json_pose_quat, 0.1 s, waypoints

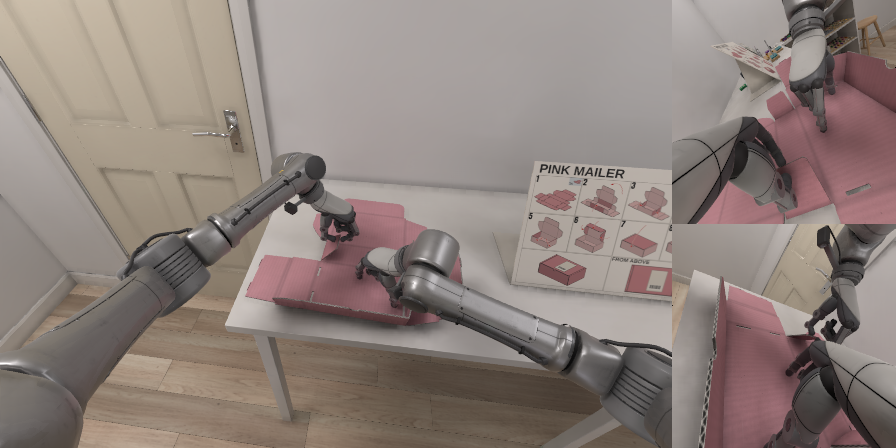R 604 -20 16, 2 0 -100, 67 74 1, 66, tips 9 -6 133, 16 104 135, 7 47 73, -11 45 65. L 725 84 44, -3 0 -100, -12 99 0, 2, tips 18 -37 120, 19 -64 119, 7 -47 77, -11 -44 68. Base. Camera 133 11 644, 74 10 -67, 13 -99 0
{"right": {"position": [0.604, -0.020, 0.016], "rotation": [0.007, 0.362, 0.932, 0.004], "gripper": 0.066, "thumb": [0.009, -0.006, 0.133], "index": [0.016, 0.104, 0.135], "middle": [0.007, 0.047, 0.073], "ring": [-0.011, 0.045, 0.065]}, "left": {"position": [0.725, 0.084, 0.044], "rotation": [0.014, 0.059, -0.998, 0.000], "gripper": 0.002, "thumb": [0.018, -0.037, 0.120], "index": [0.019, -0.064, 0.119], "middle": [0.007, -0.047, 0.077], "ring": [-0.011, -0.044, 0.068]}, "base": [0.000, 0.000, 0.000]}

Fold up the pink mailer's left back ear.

{"right": {"position": [0.601, -0.024, -0.005], "rotation": [0.002, 0.362, 0.932, -0.001], "gripper": 0.050, "thumb": [0.009, -0.001, 0.134], "index": [0.016, 0.104, 0.136], "middle": [0.007, 0.047, 0.075], "ring": [-0.011, 0.044, 0.067]}, "left": {"position": [0.729, 0.123, 0.043], "rotation": [0.001, 0.059, -0.998, -0.001], "gripper": 0.000, "thumb": [0.018, -0.048, 0.118], "index": [0.021, -0.055, 0.118], "middle": [0.007, -0.047, 0.074], "ring": [-0.011, -0.044, 0.066]}}
